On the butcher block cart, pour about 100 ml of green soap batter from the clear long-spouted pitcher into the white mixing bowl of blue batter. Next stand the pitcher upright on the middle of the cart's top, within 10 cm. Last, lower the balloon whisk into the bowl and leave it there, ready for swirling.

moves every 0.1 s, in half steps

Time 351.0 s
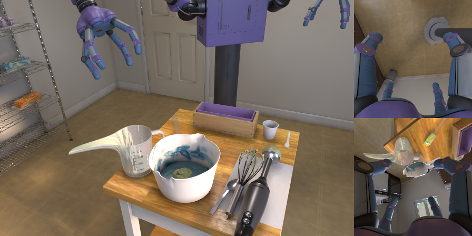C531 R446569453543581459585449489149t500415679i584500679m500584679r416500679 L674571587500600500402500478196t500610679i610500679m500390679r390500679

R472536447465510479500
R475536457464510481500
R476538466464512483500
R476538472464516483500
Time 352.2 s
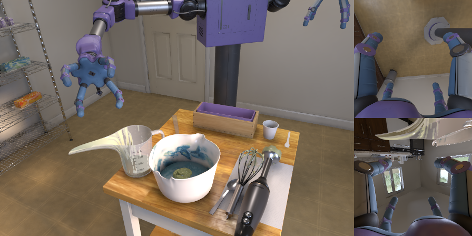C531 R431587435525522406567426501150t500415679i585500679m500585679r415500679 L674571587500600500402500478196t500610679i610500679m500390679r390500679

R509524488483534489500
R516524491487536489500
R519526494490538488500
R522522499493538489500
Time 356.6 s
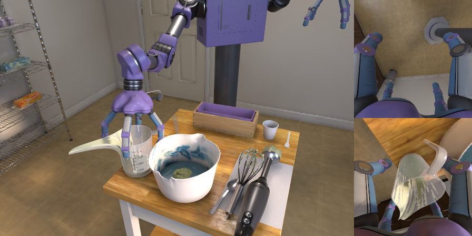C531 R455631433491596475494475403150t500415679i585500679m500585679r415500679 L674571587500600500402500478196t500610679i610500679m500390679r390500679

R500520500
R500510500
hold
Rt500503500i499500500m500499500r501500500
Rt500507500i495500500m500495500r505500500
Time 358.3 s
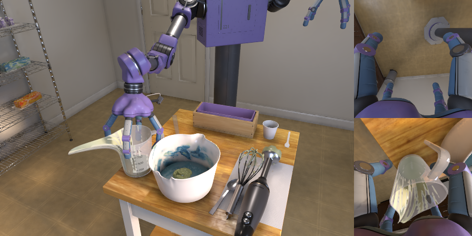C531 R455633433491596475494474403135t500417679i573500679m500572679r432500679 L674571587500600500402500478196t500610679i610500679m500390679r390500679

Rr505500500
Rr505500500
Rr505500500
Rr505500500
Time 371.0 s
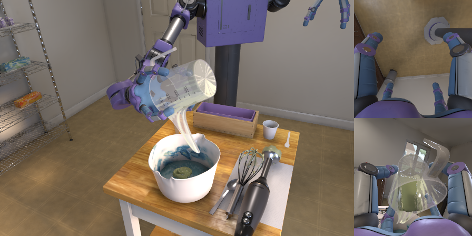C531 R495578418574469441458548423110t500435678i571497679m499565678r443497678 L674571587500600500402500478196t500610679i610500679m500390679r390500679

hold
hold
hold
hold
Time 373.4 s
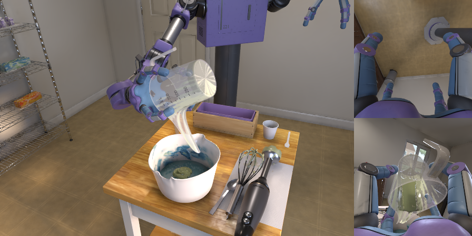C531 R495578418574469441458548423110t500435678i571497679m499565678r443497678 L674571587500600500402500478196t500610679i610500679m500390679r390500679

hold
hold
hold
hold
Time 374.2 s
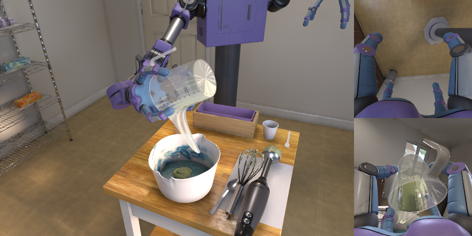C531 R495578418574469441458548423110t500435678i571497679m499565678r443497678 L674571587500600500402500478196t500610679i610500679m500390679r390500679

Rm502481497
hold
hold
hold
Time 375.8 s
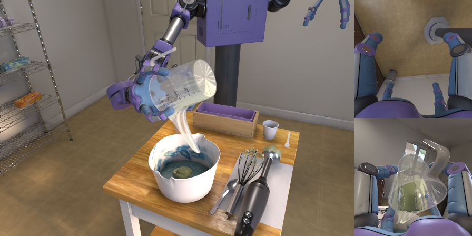C531 R495578418574469441458548423110t500435678i571497679m499565678r443497678 L674571587500600500402500478196t500610679i610500679m500390679r390500679

hold
R503498499503500503500
R508494496504500508500
R515490493507498515500
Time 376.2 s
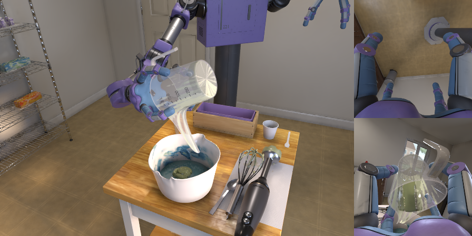C531 R496578418575472440457548423110t500435678i571497679m499565678r443497678 L674571587500600500402500478196t500610679i610500679m500390679r390500679

R524486487510496520500
R529486485513494528500
R533488484514492533500
R535492485516490533500
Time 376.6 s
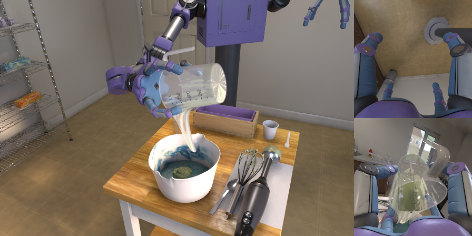C531 R502576415581492442451546426110t500435678i571497679m499565678r443497678 L674571587500600500402500478196t500610679i610500679m500390679r390500679

R537496486516488533500
R536500488513488534500
R536502490512488536500r522507495
R538508490512490536500
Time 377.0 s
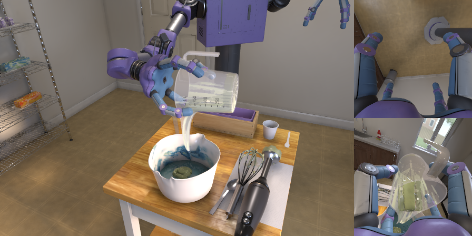C531 R509577412585515449448541425110t500435678i571497679m499565678r443497678 L674571587500600500402500478196t500610679i610500679m500390679r390500679

R538512490512492536500
R538518490512496536500
R536520490512498536500
R533526491510498536500i476506496
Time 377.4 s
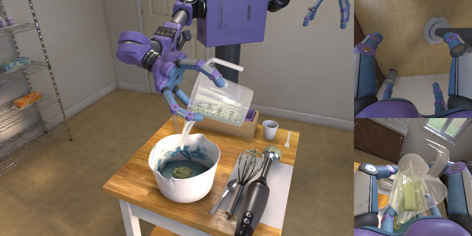C531 R518582410578544456441532426110t500436678i571497679m499565678r443498679 L674571587500600500402500478196t500610679i610500679m500390679r390500679

R532528493510498538500
R528532499508494537500
R524532509505488534500
R519534524506482532500
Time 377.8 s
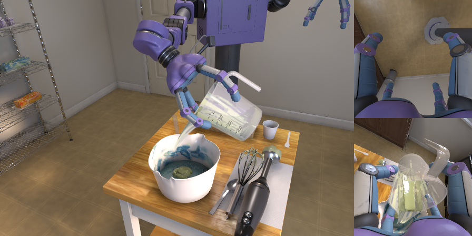C531 R523589411566565463438521425110t500436678i571497679m499565678r443498679 L674571587500600500402500478196t500610679i610500679m500390679r390500679

R517536536506478530500
R515534541504474529500
R513536545502474529500
R513534545502474529500
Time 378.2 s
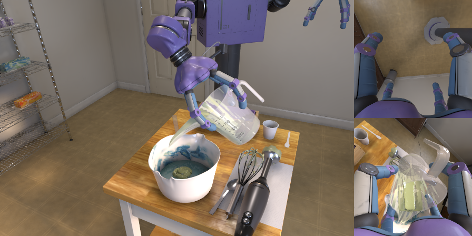C531 R526596418557578474447511416110t500436678i571497679m499565678r443498679 L674571587500600500402500478196t500610679i610500679m500390679r390500679

R514534543501474528500
R515532541501474528500r522506494
R512534543500476530500
R510532544498476529500
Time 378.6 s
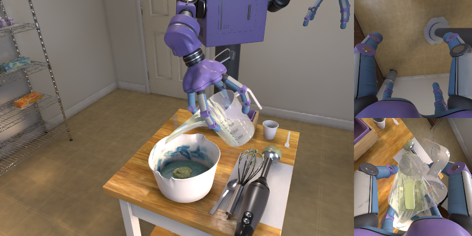C531 R528605428541590484463500407110t500436678i571497679m499565678r443497679 L674571587500600500402500478196t500610679i610500679m500390679r390500679

R509532546495478530500
R505534546495478530500m501481497
R499538551494478530500
R488542557493480531500
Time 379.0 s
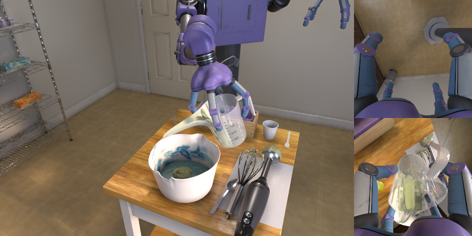C531 R528612438522596484480489403110t500436678i571497679m499565678r443497679 L674571587500600500402500478196t500610679i610500679m500390679r390500679

R479546565493482531500
R466550571492482529500
R457552572492482527500
R459550560493484525500
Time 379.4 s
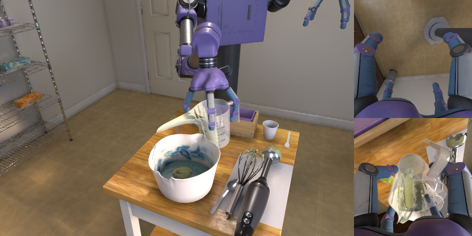C531 R521622453503598479496479402110t500436678i571497679m499565678r443497679 L674571587500600500402500478196t500610679i610500679m500390679r390500679

R472544543493486519500
R487536523496490511500
R495528507500496506500
R500524500501498503500
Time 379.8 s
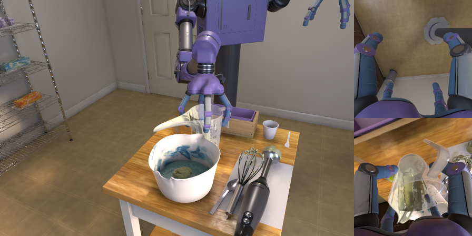C531 R516630458495597475506475403110t500436678i571497679m499565678r443497679 L674571587500600500402500478196t500610679i610500679m500390679r390500679

R502522501
R500514500
hold
hold
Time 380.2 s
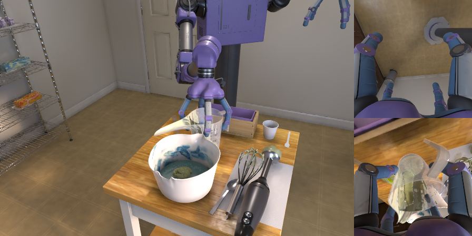C531 R517633458495597475506475403110t500436678i571497679m499565678r443497679 L674571587500600500402500478196t500610679i610500679m500390679r390500679

hold
hold
hold
hold
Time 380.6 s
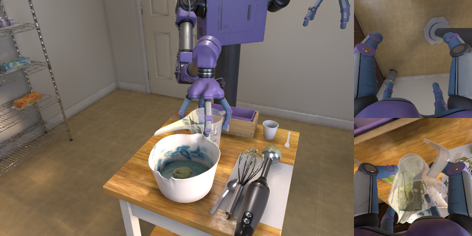C531 R517633458495597475506475403110t500436678i571497679m499565678r443497679 L674571587500600500402500478196t500610679i610500679m500390679r390500679

hold
hold
hold
hold
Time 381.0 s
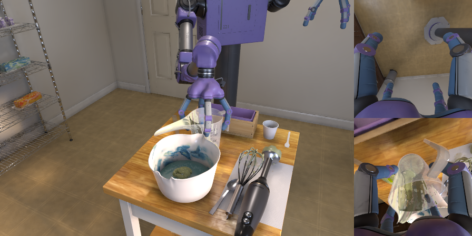C531 R517633458495597475506475403110t500436678i571497679m499565678r443497679 L674571587500600500402500478196t500610679i610500679m500390679r390500679

hold
hold
hold
hold
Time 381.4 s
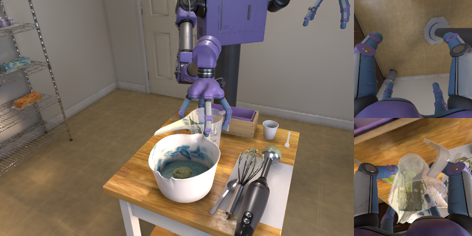C531 R517633458495597475506475403110t500436678i571497679m499565678r443497679 L674571587500600500402500478196t500610679i610500679m500390679r390500679

Ri476507496
hold
hold
Ri476506496
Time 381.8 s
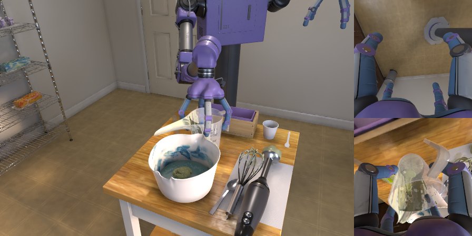C531 R517633458495597475506475403110t500436678i571498679m499565678r443497679 L674571587500600500402500478196t500610679i610500679m500390679r390500679

hold
hold
hold
hold
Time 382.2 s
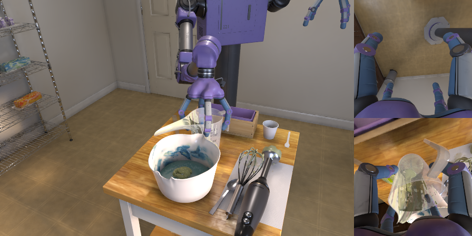C531 R517633458495597475506475403110t500436678i571498679m499565678r443497679 L674571587500600500402500478196t500610679i610500679m500390679r390500679

hold
hold
hold
Rt500502500i483504498m501486498r515504497
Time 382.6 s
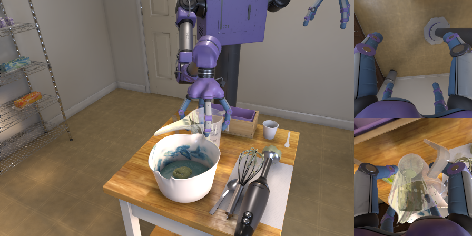C531 R517633458495597475506475403110t500436678i571498679m499565678r443497679 L674571587500600500402500478196t500610679i610500679m500390679r390500679

Rt500501500i495501500m500496500r505501500
Rt500499500i501500500m500501500r499500500
Rt500496500i503500500m500503500r497500500
Rt500494500i505500500m500505500r494501500
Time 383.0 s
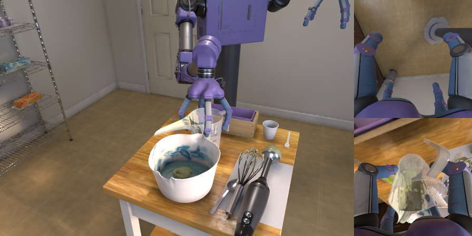C531 R517633458495597475506475403114t500434678i573497679m499568679r441497679 L674571587500600500402500478196t500610679i610500679m500390679r390500679

Rt500483500i518502500m501518500r473502499
Rt500483501i518502500m501518500r474502500
Ri509502500m501513500r481502500
Rt500495500i499501500m500504500
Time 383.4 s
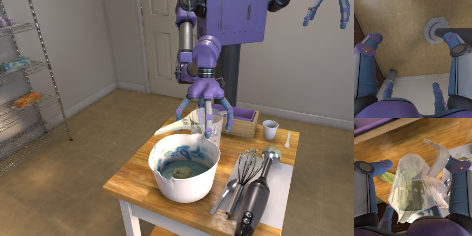C531 R517633458495597475506475403146t500418679i589499679m500583679r418499679 L674571587500600500402500478196t500610679i610500679m500390679r390500679

Ri496501500
hold
hold
hold
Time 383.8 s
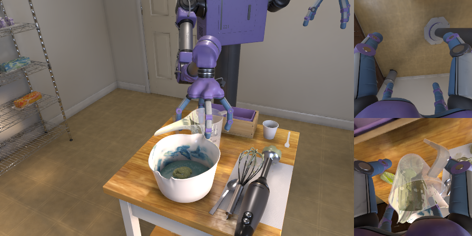C531 R517633458495597475506475403150t500415679i586500679m500585679r415500679 L674571587500600500402500478196t500610679i610500679m500390679r390500679

R500496500
R500480500
R500462500
R502450505494506500500
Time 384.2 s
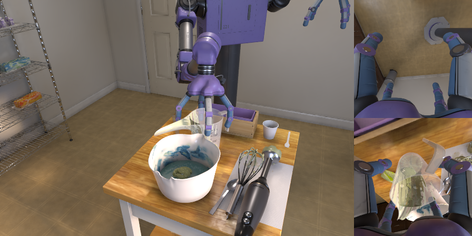C531 R517629458495597475506475403150t500415679i586500679m500585679r415500679 L674571587500600500402500478196t500610679i610500679m500390679r390500679

R507446511488512498500t500506500i495500500m500495500r505500500
R518442515484520496500t500512500i489500500m500489500r511500500
R529442513481526495500i489500500m500489500
R540446502482530491500t500507500i488500500m500488500r511500500
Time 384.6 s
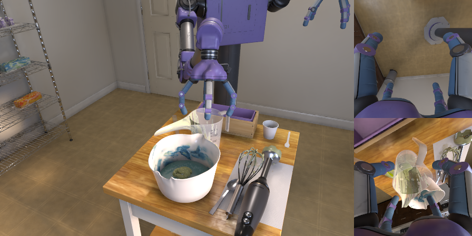C531 R520616460493593465492464407132t500425679i577500679m500576679r423500679 L674571587500600500402500478196t500610679i610500679m500390679r390500679

R545452488485532488500t500503500i488500500m500488500r511500500
R544460467488532487500t500503500i488500500m500488500r512500500
R539470450490532488500t500509500i488500500m500488500r512500500
R532480435492532487500t500511500i488500500m500488500r512500500
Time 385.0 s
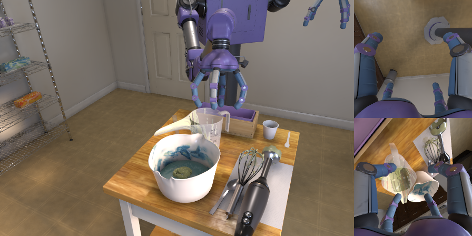C531 R529608454492590458467458416113t500430679i564500679m500563679r436500679 L674571587500600500402500478196t500610679i610500679m500390679r390500679

R525490424493532485500t500512500i488500500m500488500r513500500
R524504417491532484500t500512500i487500500m500487500r513500500
R524518417488532485500t500512500i487500500m500487500r513500500
R522528416486532484500t500512500i487500500m500487500r513500500
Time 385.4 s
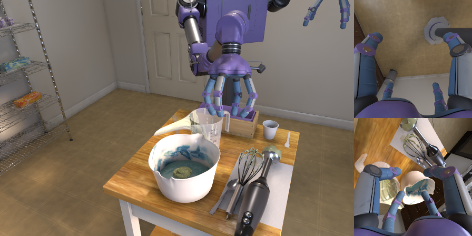C531 R535608437491589455443459429082t500446679i549500679m500548679r451500679 L674571587500600500402500478196t500610679i610500679m500390679r390500679

R518534415485530484500t500512500i487500500m500487500r513500500
R516538414485530484500t500512500i487500500m500487500r514500500
R517540417485530484500t500512500i488500500m500488500r512500500
R518540421485530484500t500512500i494500499m500493499r507500499
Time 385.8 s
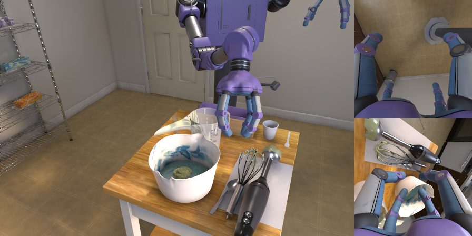C531 R538615419490586450424461448052t500461679i534500680m500533680r467500680 L674571587500600500402500478196t500610679i610500679m500390679r390500679

R516540427485530484500t500502499i496500498r504500498
R513542435485530484500t500506498i489500496m500489496r511500496
R512548443485530484500t500503499i497500499m500497499r504500499
R504554459486528484500t500509497i491500496m500490495r510500496
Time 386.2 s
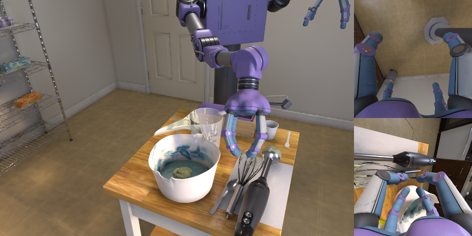C531 R542624405488582444410467470036t500469678i525500677m500525677r476500677 L674571587500600500402500478196t500610679i610500679m500390679r390500679

R496556475488524485500t500512495i487500493m500486493r514500493
R491548488491518488500t500499501i502500501m500502501r498500501
R491536495496512492500t500500501i498500500m500499500r501500500
R494518500t500494504i511500506m500513506r487500506
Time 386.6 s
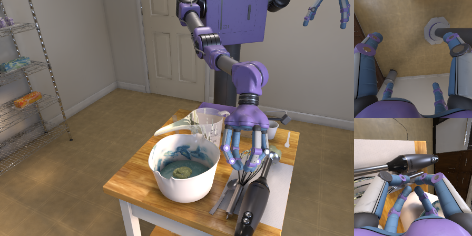C531 R541634401486580442405473485027t500473677i522500675m500521675r480500675 L674571587500600500402500478196t500610679i610500679m500390679r390500679

R497506501
hold
hold
R502506501501500504500
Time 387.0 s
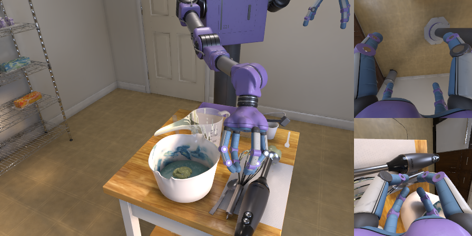C531 R540634401486580442405474486038t500471679i528500679m500529679r471500679 L674571587500600500402500478196t500610679i610500679m500390679r390500679

R504512501500498511500
R508518503500494517500
R507524505500494519500
R505528504501494515500
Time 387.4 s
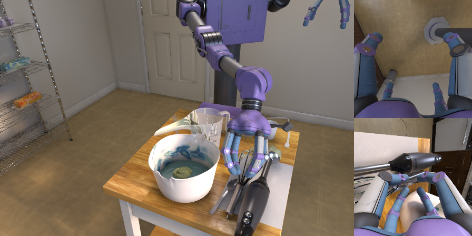C531 R541638402480579442408464483038t500471679i528500679m500529679r471500679 L674571587500600500402500478196t500610679i610500679m500390679r390500679

R501530503501496509500
R496528501498502499500
R493528502497506490500
R492528499498506487500
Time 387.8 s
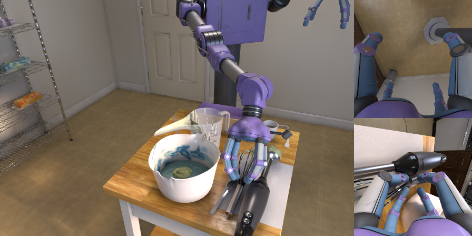C531 R541643402479578441409463484038t500472678i528500679m500529679r471501679 L674571587500600500402500478196t500610679i610500679m500390679r390500679

R494532500500506483500
R495536502501504485500t500497501
R494538504502500488500t500502502i495500500m500494500r506497500
R495524502t500498501i488500500m500488500r501498500
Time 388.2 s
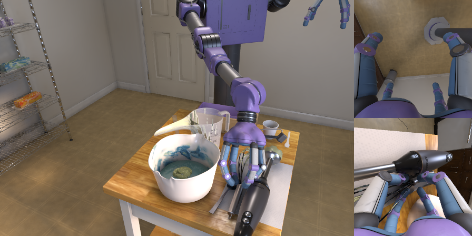C531 R540649402486580441405473486038t500471679i528500679m500529679r472502679 L674571587500600500402500478196t500610679i610500679m500390679r390500679

R498506499501500498500t500501500i496500500m500496500r500497500
Rt500508495i492500494m500492494r509496495
Rt500516491i485500488m500485488r519496489
Rt500520489i479500485m500478485r526496485
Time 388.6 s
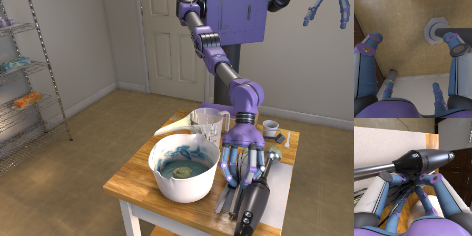C531 R540650402486580442405474486022t500475677i518500675m500516674r476504677 L674571587500600500402500478196t500610679i610500679m500390679r390500679

Rt500516491i483500489m500484490r524494486
Rm501489493r517494490
Ri489501494m501491495
Rt500515492m501492495
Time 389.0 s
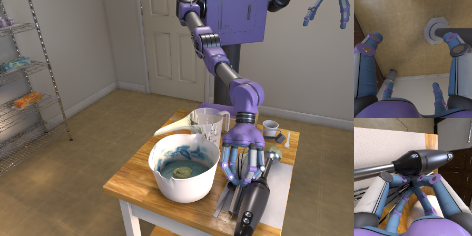C531 R540649402486580441405473487015t500476676i513499671m499511670r483505673 L674571587500600500402500478196t500610679i610500679m500390679r390500679

Ri490501495
R501504503
R503494510501498504500
R505484515500498511500
